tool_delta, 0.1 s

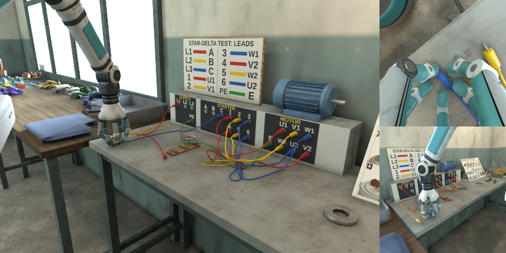R -297 380 1018, 0 100 0, 75 0 67, 30, tips 0 -23 147, 22 -7 147, 14 19 147, -14 19 146, -22 -7 147. Camera 403, 0 31 95, 100 1 0

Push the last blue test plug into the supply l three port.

R500500509500500500501t500500500i500500500m500500500r500500500l499500500
